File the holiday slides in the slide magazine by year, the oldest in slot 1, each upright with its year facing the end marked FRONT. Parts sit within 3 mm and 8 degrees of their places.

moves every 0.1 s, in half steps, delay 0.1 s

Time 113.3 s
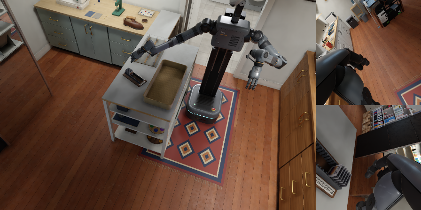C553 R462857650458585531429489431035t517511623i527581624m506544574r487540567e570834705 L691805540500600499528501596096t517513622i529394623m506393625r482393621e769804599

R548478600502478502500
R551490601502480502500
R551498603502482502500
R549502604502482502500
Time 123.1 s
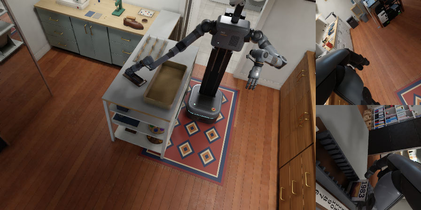C553 R457882631452580536428489431035t517511624i527581625m506544573r487540565e572837678 L691805540500600499528501596096t517513622i529394623m506393625r482393621e769804599

R508434537r500500501
R512426555
R515428569
R518440581
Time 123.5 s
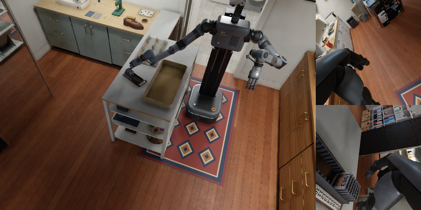C553 R459868639452580536428488431035t517511624i527581625m506544575r487540566e572839688 L691805540500600499528501596096t517513622i529394623m506393625r482393621e769804599

R520456592500496498500
R522472600500492498500
R523484604500488498500
R523494606500488500500
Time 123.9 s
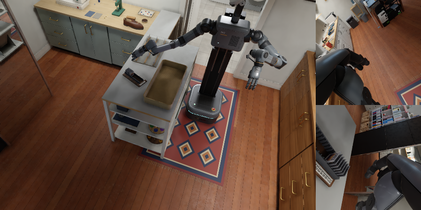C553 R463858658451580534431488429035t517511624i527581625m506544575r487540567e576841705 L691805540500600499528501596096t517513622i529394623m506393625r482393621e769804599

R523500604500490500500
R525502604500492498500
R525502604500492498500
R525502604500492500500
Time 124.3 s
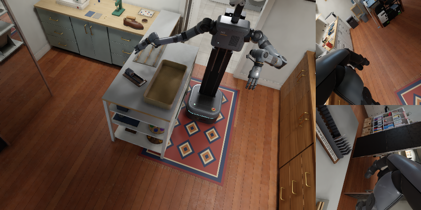C553 R468857680449580530437489423035t517511624i527581625m506544575r487540567e585839724 L691805540500600499528501596096t517513622i529394623m506393625r482393621e769804599

R523502606500492500500
R523502606500490498500e541470564
R525502604500490498500e540466560
R525504604500492500500
